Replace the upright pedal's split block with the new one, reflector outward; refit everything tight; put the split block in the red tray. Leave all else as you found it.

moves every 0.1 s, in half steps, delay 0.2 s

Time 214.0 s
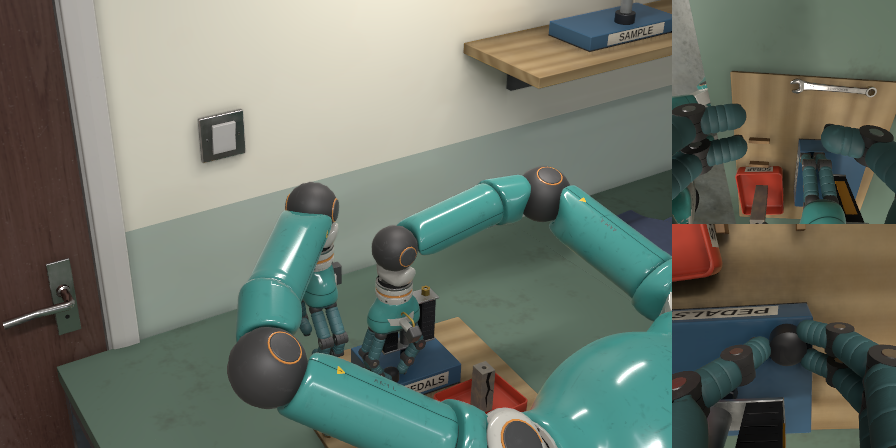C529 R521756581500600500410500456018t500483645i512517646m488519646e586693618 L491720550500600500456500590046t500532629i512469631m488469631e479675477

R500496500
R500476500
R500452500
R500420500e507456485
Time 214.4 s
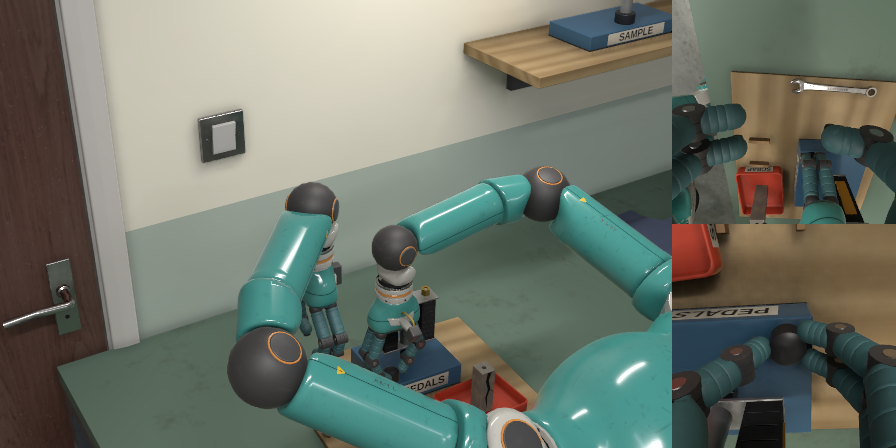C529 R521752581500600500410500456018t500483645i512517646m488519646e586693618 L491720550500600500456500590046t500532629i512469631m488469631e479675477

R500394500e511446480
R502382501500504500500e509444476
R502386504500512500500e509450476
R506414515500540500500e514456483
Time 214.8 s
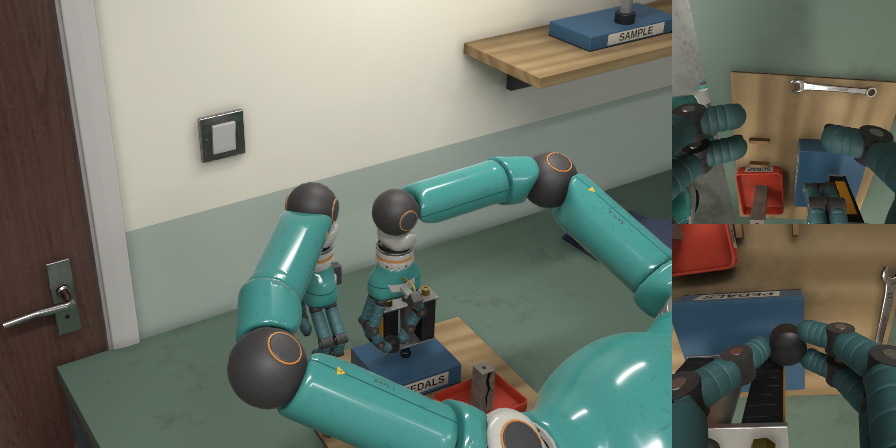C529 R521733581500600500410500457018t500483645i512517646m488519646e588682614 L491720550500600500456500590046t500532629i512469631m488469631e479675477

R510448526500572497500e521468493
R514476534500592497500i500494498e524476502
R514494537501602498500t500509497i500493498m500492497e528480507
R516502538501608498500t500511496i500492498m500491497e530484511
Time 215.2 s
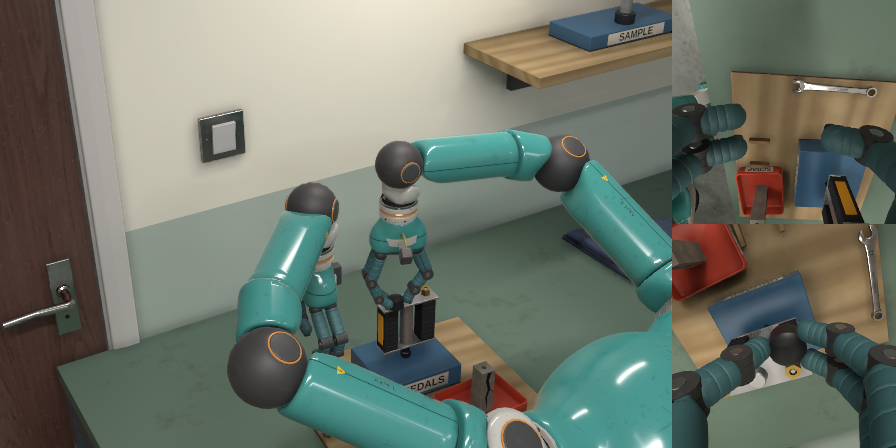C529 R523720586500600500400500501018t500483645i512517646m488519646e592675612 L491720550500600500456500590046t500532629i512469631m488469631e479675477

R514500537500608500500t500512496m500490497e529482508
R513500536500602500500e528484507
R512502533501594498500i500492497e523488506
R510512523501564498500i500491497e515494507
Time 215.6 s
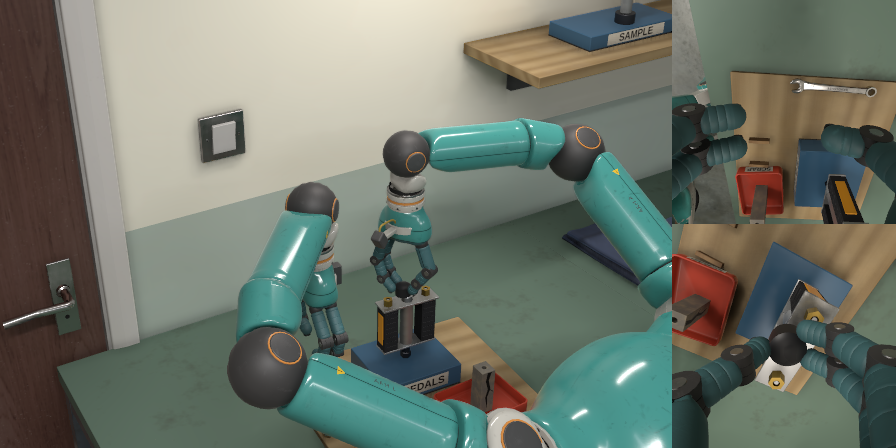C529 R527720595500600500436500577018t500483645i512517646m488519646e598671614 L491720550500600500456500590046t500532629i512469631m488469631e479676477

R506524512500536500500e509502507
R502520504t500509496i500493497m500491497
R499508502500504500500t500507497i500494498m500492497
hold
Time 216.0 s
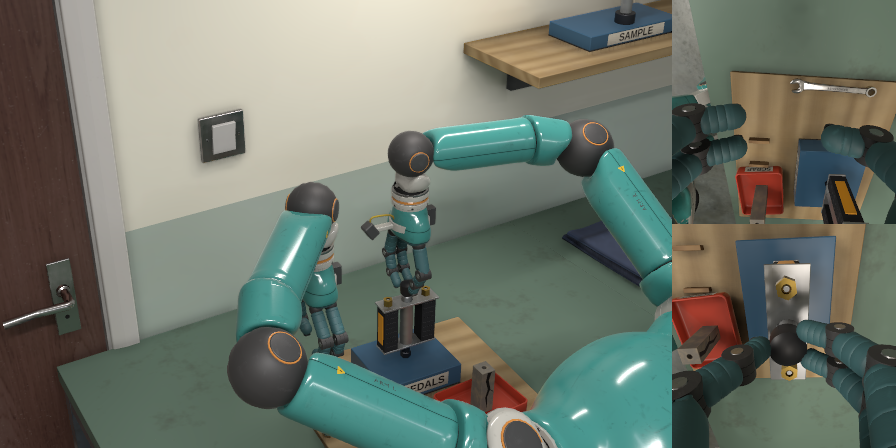C529 R528724597500600500456500590018t500483645i512517646m488519646e600671616 L491720550500600500456500590046t500532629i512469631m488469631e479676477

Rt500508497m500493498
Rt500511496i500493498m500492498
R500508500t500517493i500489496m500487496
R500514500t500518492i500487495m500485495
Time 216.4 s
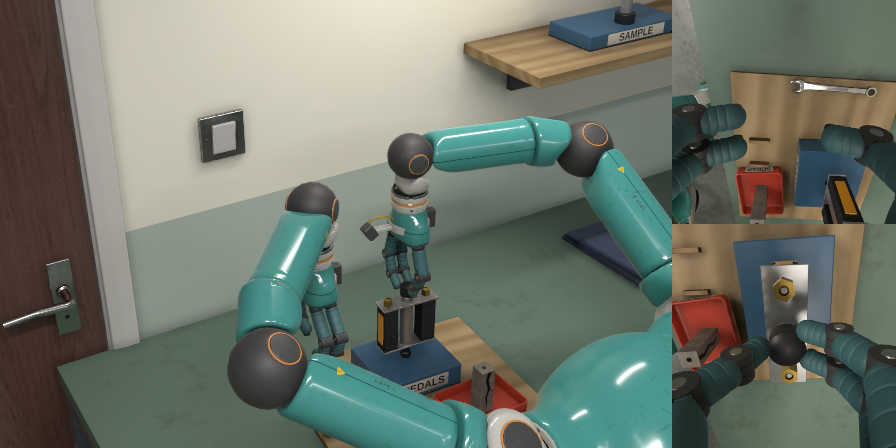C529 R528723597500600500457500590018t500482645i512516646m488519646e600671615 L491720550500600500456500590046t500532629i512469631m488469631e479675477

R500518500t500518492
R502518501m500484494
R502518501
R502522501t500520491i500485494m500482493
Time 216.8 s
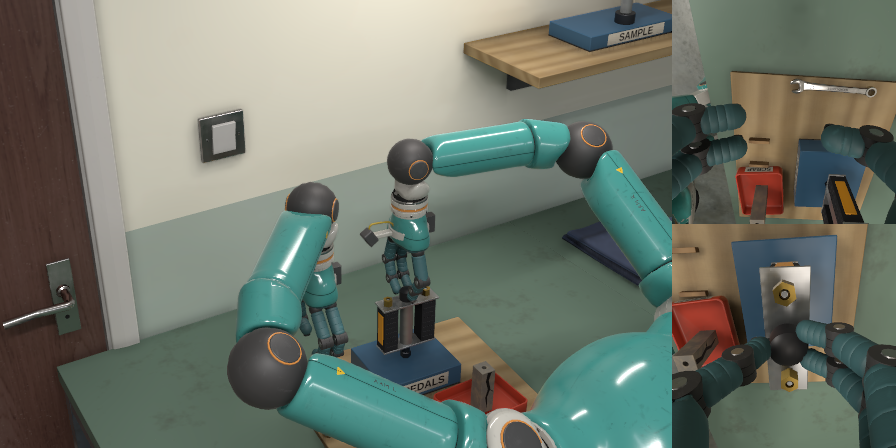C529 R528726597500600500456500590017t500483645i512516646m488518646e600672616 L491720550500600500456500590046t500532629i512469631m488469631e479675477

Rt500522490i500483494m500481493
R502520501t500525488i500482493m500479492
Rt500525487m500480492
hold
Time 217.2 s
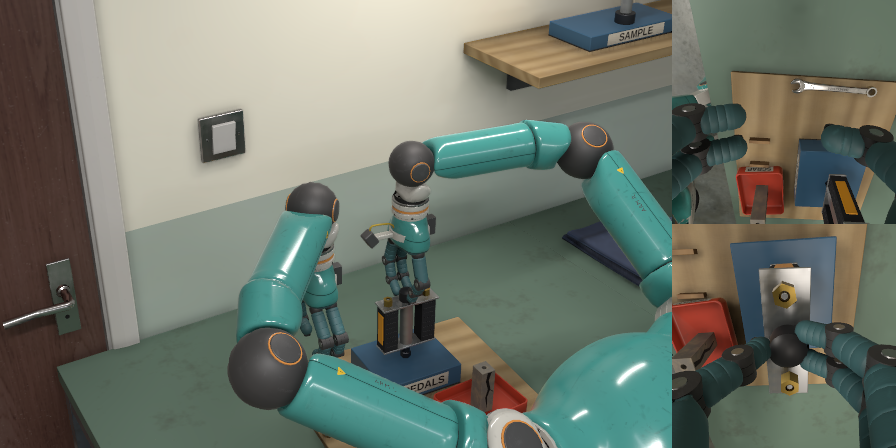C529 R528727597499600500457499590016t500484644i512516645m488518645e600672617 L491720550500600500456500590046t500532629i512469631m488469631e479675477

R502516501i500481493
R502506501
R500494503
R502494501
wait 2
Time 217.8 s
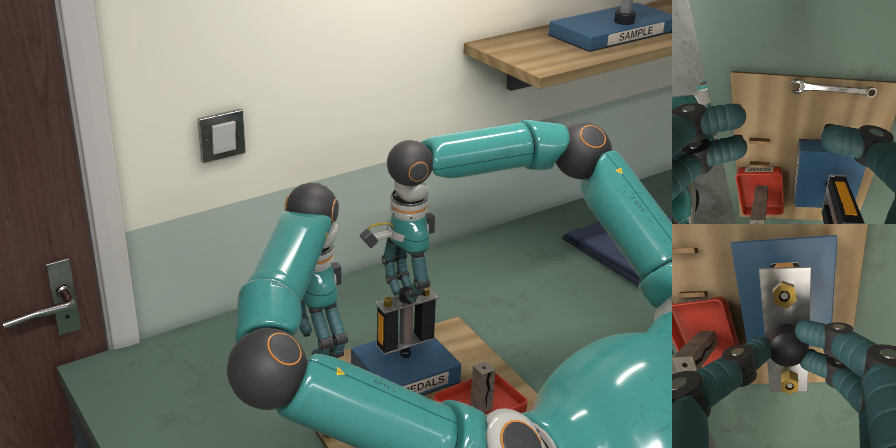C529 R528726597500600500456500590016t500484644i512516646m488518646e600672616 L491720550500600500456500590046t500532629i512469631m488469631e479676477

hold
R502498501
R502500501t500519491i500486494m500484494
Rt500507498i500495499m500495499
Rt500499500i500501500m500501500
Rt500498500i500502500m500502500
Rt500497500i500503500m500503500
Rt500497500i500504500m500504500
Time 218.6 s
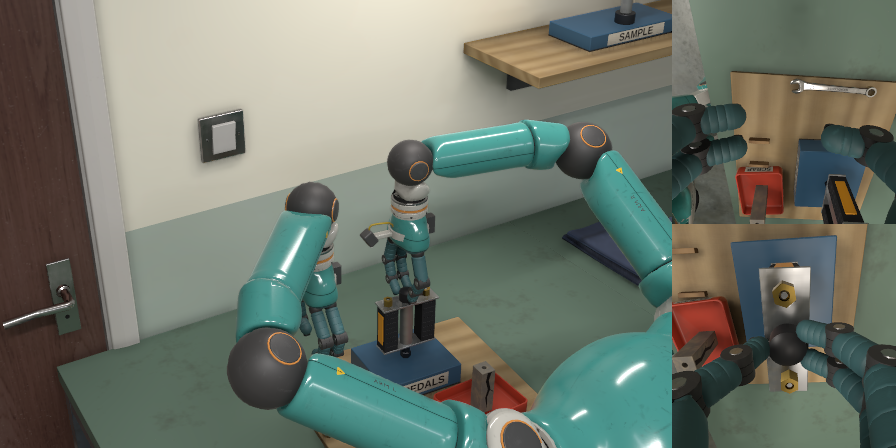C529 R528726597500600500456500590020t500481645i512517646m488520646e600672616 L491720550500600500456500590046t500532629i512469631m488469631e479675477

Rt500494500i500507500m500506500
Rt500495500i500508500m500503500
Ri500505500
Ri500502500
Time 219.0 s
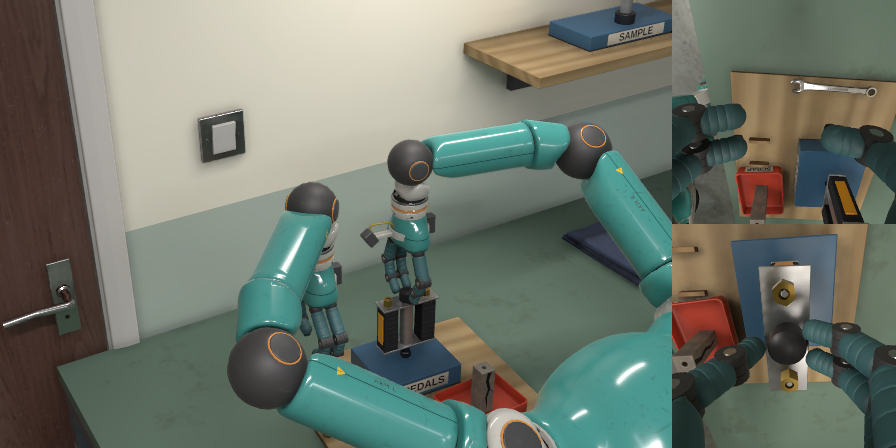C529 R528726597500600500456500590032t500475645i512524646m488525646e600672616 L491720550500600500456500590046t500532629i512469631m488469631e479676477

R500496500
R502470501
R506446505t500494500i500504500m500505500e510476487
R533448519t500486500i500513500m500514500
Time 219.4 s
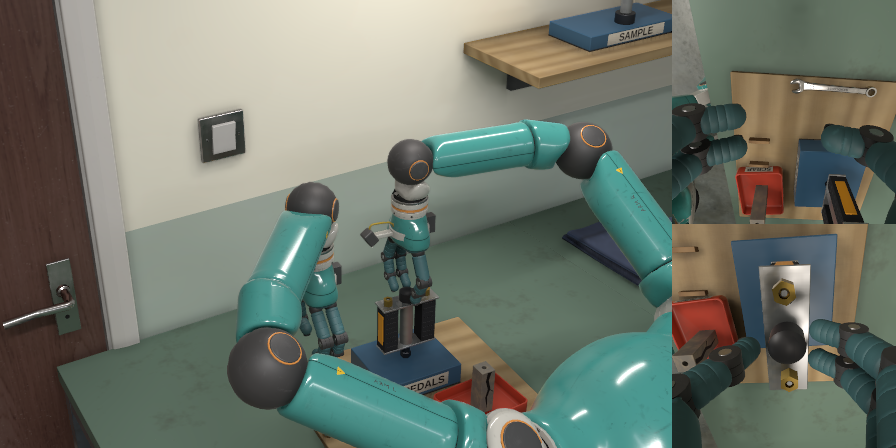C529 R528722598500600500457500590033t500475645i512525646m488525646e600672616 L491720550500600500456500590046t500532629i512469631m488469631e479676477

R567466538t500480500i500520500m500520500
R595486558
R608496566t500490500i500510500e613504544
R614504565500500500500
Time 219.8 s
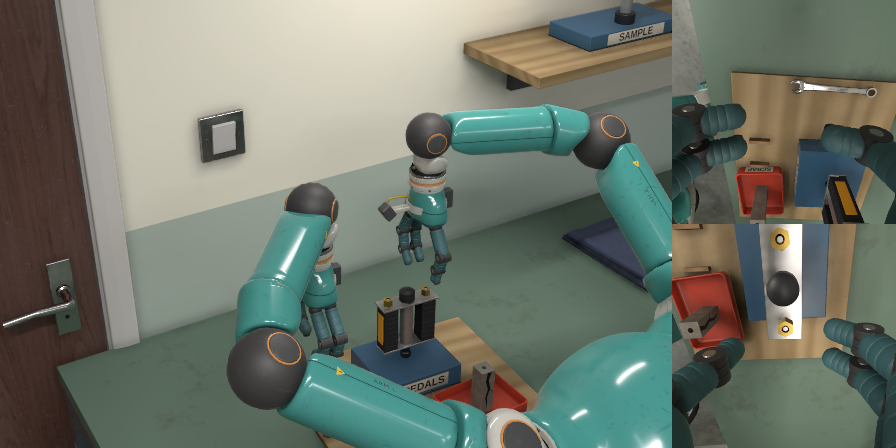C529 R544716607500600500457500590070t500456645i512543646m488543646e613669620 L491720550500600500456500590046t500532629i512469631m488469631e479675477

R614502565
R613502567
R611502566e610526513
R591504552e589522504
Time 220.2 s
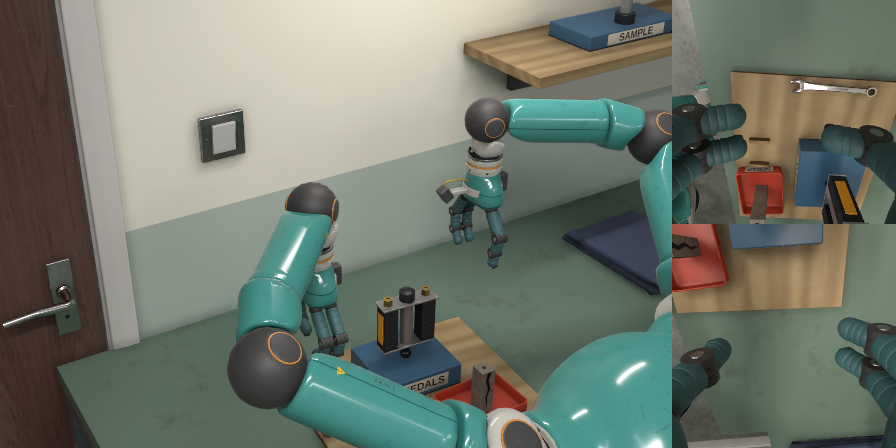C529 R565716619499600500457500590074t500454645i512545646m488545646e638673628 L491720550500600500456500590046t500532629i512469631m488469631e479675477

R564502538e561518500
R532500521
R509500507
R500500500
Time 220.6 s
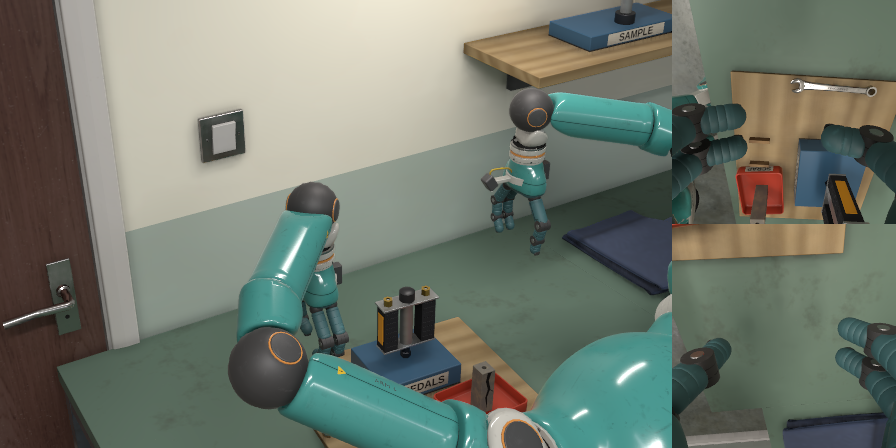C529 R580717627500600500457500590074t500454645i512545646m488545646e653677628 L491720550500600500456500590046t500532629i512469631m488469631e479675477

hold
hold
hold
hold
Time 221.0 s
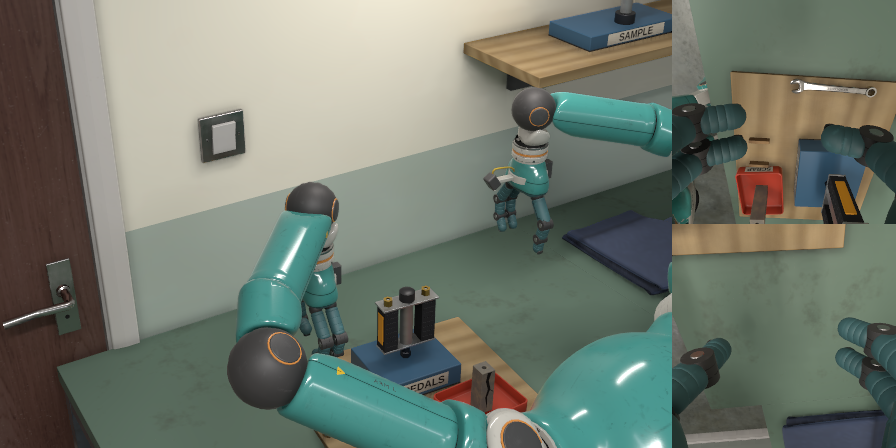C529 R580717627500600500457500590074t500454645i512545646m488545646e653677628 L491720550500600500456500590046t500532629i512469631m488469631e479675477

hold
hold
hold
hold
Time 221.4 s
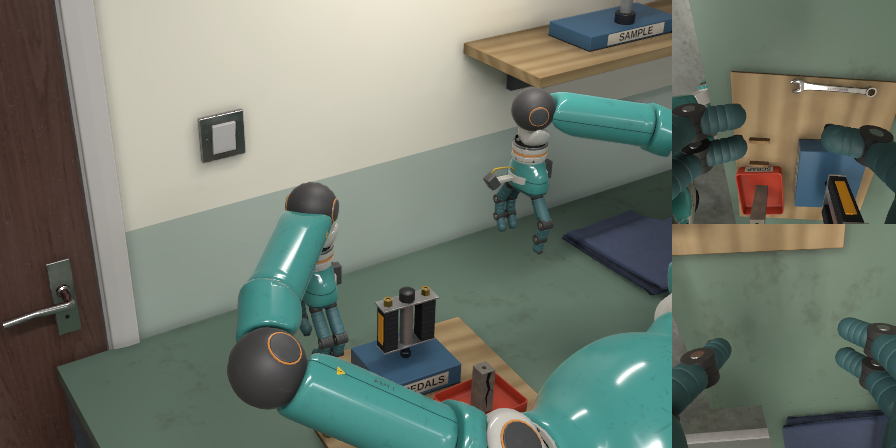C529 R580717627500600500457500590074t500454645i512545646m488545646e652677628 L491720550500600500456500590046t500532629i512469631m488469631e479675477

done
